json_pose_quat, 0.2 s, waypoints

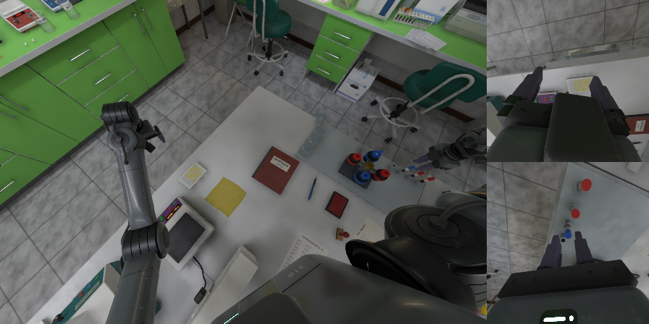R 24 -850 120, -1 0 -100, -77 64 1, 28. L 662 145 228, 14 10 -99, 4 -99 -10, 94. Camera 208 -28 814, 31 -18 -93, -50 -86 0
{"right": {"position": [0.024, -0.850, 0.120], "rotation": [0.004, 0.427, -0.904, -0.002], "gripper": 0.028}, "left": {"position": [0.662, 0.145, 0.228], "rotation": [0.051, -0.996, -0.016, -0.070], "gripper": 0.094}}

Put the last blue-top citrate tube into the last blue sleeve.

{"right": {"position": [0.024, -0.850, 0.113]}}
